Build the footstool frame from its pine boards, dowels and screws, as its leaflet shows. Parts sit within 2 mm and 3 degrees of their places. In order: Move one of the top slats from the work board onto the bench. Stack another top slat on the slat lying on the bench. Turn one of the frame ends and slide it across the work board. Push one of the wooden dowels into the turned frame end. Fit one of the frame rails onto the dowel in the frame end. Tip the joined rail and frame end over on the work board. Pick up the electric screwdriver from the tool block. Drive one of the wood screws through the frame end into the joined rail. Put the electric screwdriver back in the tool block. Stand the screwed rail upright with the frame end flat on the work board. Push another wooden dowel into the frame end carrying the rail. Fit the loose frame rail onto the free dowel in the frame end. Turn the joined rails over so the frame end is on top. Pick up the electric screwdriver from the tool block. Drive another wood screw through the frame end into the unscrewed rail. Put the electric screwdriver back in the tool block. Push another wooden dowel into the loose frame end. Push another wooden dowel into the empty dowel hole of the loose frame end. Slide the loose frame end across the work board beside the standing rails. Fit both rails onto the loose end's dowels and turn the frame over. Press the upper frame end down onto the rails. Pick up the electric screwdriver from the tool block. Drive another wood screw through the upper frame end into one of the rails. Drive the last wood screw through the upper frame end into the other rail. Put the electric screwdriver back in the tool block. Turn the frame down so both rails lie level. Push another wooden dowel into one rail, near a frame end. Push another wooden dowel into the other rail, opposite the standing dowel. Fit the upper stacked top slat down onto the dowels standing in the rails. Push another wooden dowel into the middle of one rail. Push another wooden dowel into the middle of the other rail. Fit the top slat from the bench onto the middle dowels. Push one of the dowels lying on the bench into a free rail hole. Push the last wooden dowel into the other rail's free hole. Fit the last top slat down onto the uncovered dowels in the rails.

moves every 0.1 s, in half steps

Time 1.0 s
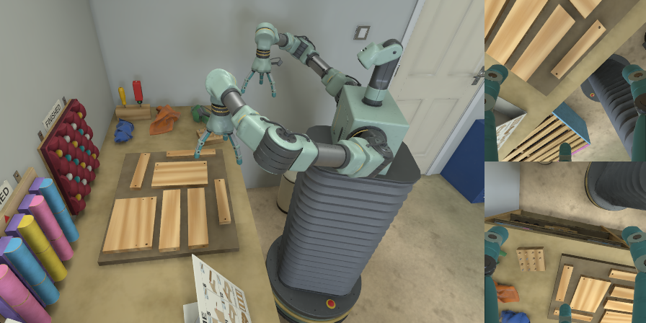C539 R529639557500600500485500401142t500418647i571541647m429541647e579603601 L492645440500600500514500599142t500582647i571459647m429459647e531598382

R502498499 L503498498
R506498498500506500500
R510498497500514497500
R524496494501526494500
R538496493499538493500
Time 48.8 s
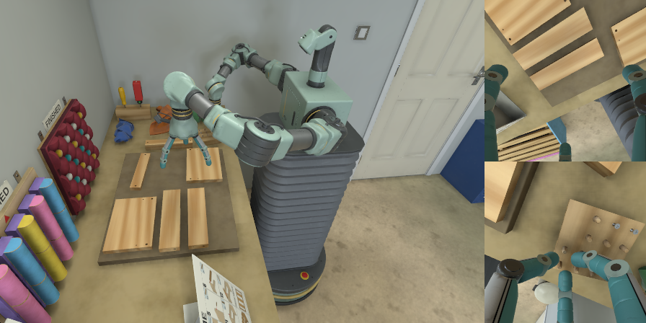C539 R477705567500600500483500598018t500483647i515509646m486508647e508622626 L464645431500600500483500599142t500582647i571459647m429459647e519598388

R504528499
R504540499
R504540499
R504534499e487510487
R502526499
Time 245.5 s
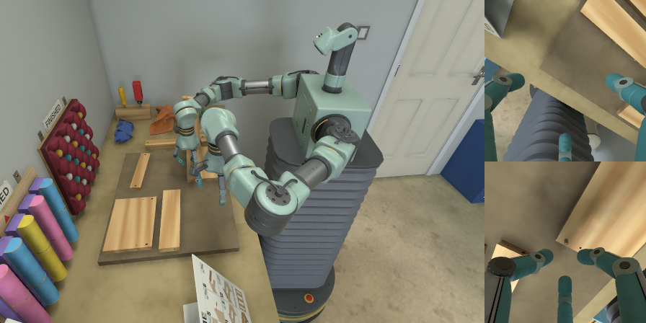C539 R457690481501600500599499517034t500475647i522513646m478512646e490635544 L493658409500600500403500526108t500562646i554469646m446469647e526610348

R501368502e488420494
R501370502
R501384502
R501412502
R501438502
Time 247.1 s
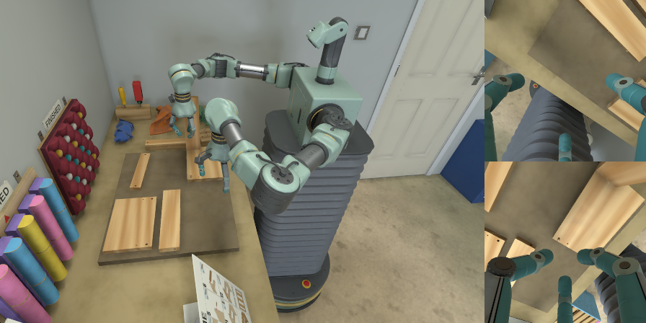C539 R453663495501600500597499523034t500475647i522513646m478512646e482615557 L494658425500600500402500519108t500562646i554469646m446469647e529610364

B506440526
B506447523
B505459518
B503474512
hold
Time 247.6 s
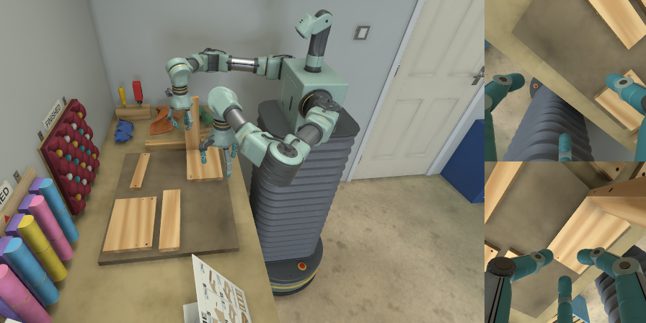C539 R448663507501600500595499530034t500475647i522513646m478512646e472615571 L493658440500600500401500513108t500562646i554469646m446469647e535610382

hold
hold
hold
hold
hold
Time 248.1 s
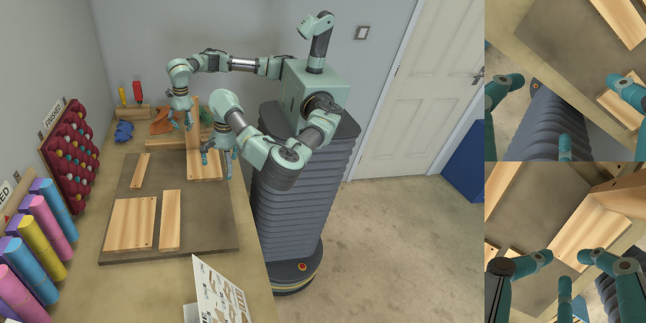C539 R449663505501600501595499530034t500475647i522513646m478512646e472615571 L494658438500600501401500513108t500562646i554469646m446469647e535610383

hold
hold
hold
hold
hold
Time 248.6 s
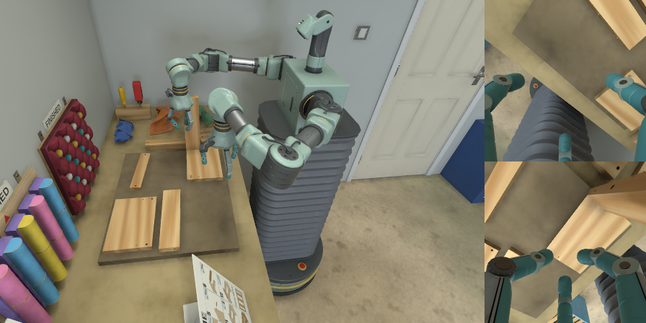C539 R449663506501600500596499530034t500475647i522513646m478512646e472615571 L494658439500600500401500513108t500562646i554469646m446469647e535610383

hold
L487504500500496500500
L471512495500492500500
L443528486500486500500
L426540479500484500500
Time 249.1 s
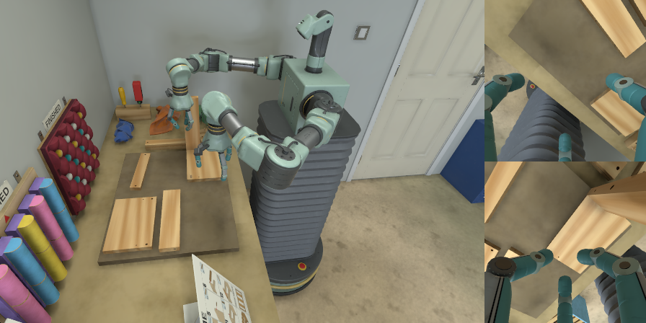C539 R449663506501600500596499530034t500475647i522513646m478512646e472615571 L488661437500600501400500507108t500562646i554469646m446469647e533611383

L405554472500482500500
L394562471498482501500
L390570469498482501500
L391576471498482501500
L397584471498482501500
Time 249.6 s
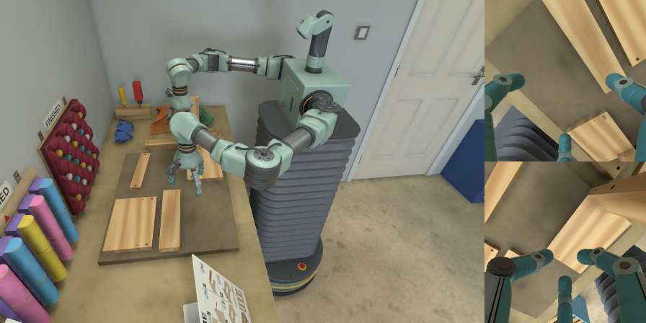C539 R449663506501600500596499530034t500475647i522513646m478512646e472615571 L464676430501600501400501493108t500562646i554469646m447469647e524618390

L406592474498482501500
L427592481498484501500
L449588486500488503500
L472572494
L489552499500496503500
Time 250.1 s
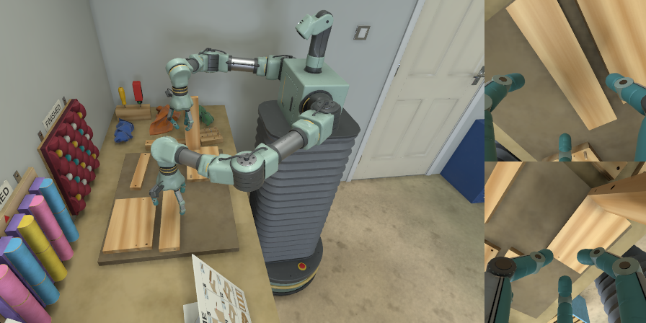C539 R448663506501600500596499530034t500475647i522513646m478512646e472615571 L450696426501600500401501484108t500562646i554469646m446469647e516629398

L500526503
L502510503
hold
hold
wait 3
L504496505
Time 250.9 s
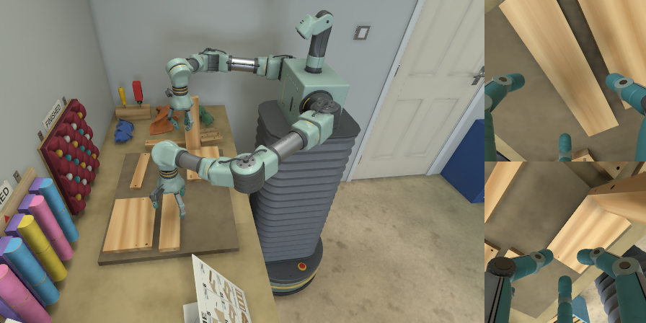C539 R449663506501600500596499530034t500475647i522513646m478512646e472615572 L450698426500600500401500483108t500562646i554469646m446469647e516631399

L502494506
hold
hold
hold
L503512500
L503530500
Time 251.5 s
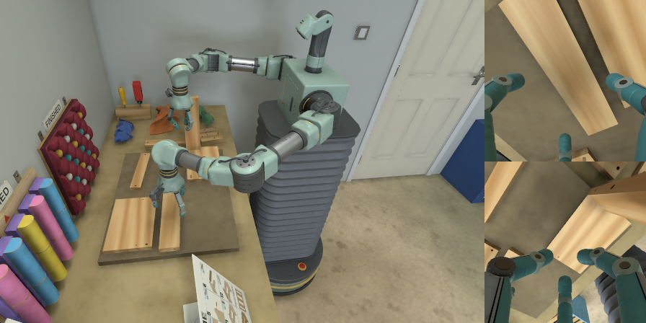C539 R449663506501600500596499530034t500475647i522513646m478512646e472615571 L450698426500600500401500483108t500562646i554469646m446469647e515631399

L502556499
L500566497
L502564499
L502552499498500501500
L501538502
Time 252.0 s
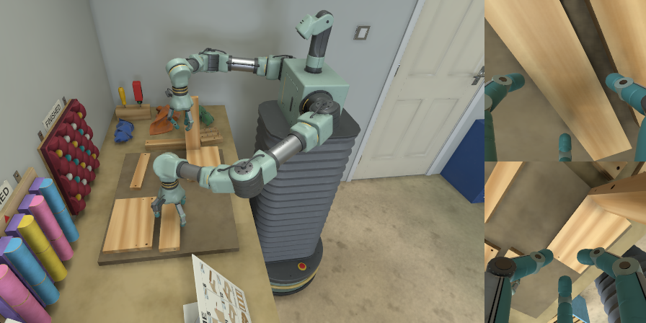C539 R449663506501600500596499530034t500475647i522513646m478512646e472615571 L450712426500600500401500483108t500562646i554469646m446469647e515639401

L502528503
L502516503
hold
L503498500
hold
hold
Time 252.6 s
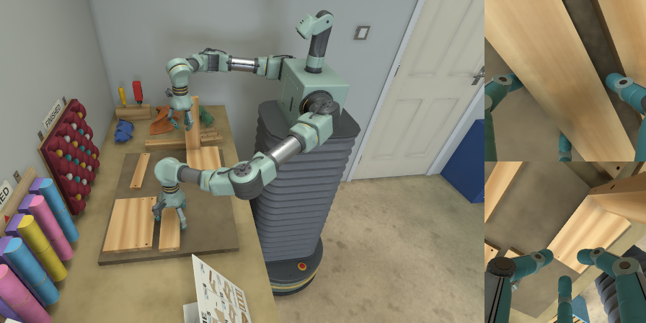C539 R449663506501600500596499530034t500475647i522513646m478512646e472615571 L450716426500600500401500483108t500562646i554469646m446469647e515641402

Lt500497500i496502500m503502500
Lt500490500i495503500m504503500
Lm504503500
Lt500498500i495503500m504503500
Lt500506500i495503500m504502500
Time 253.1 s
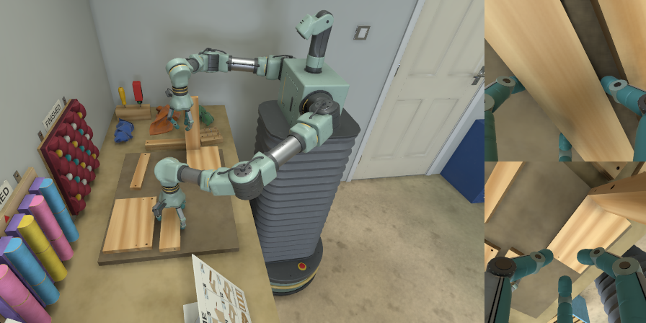C539 R449663506501600500596499530034t500475647i522513646m478512646e472615571 L450716426500600500401500483097t500556647i549472646m451472647e515641402

Lt500498500i492505500m508505500
Lt500482499i476514497m525514497
Lt500466495i461523488m539523488
Lt500465493i463523486m537523486
Lt500465493i478522491m521521491
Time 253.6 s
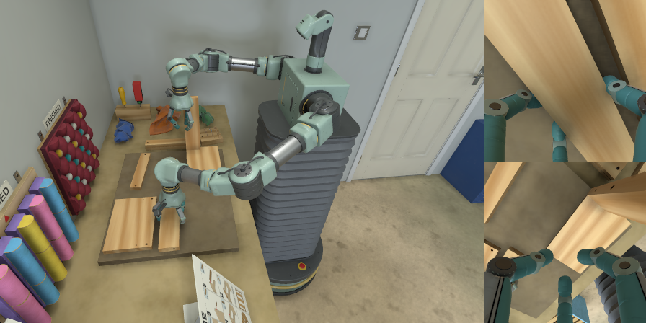C539 R449663506501600500596499530034t500475647i522513646m478512646e472615571 L450716426500600500401500483062t500556647i519477642m480477642e515641402

Lt500471496i502517499m498516500
Lt500479498i515513503m485512503
Lt500483499i516510503m484509503
Lt500486499i516507502m485507502
Lt500479498i509509500m491509500
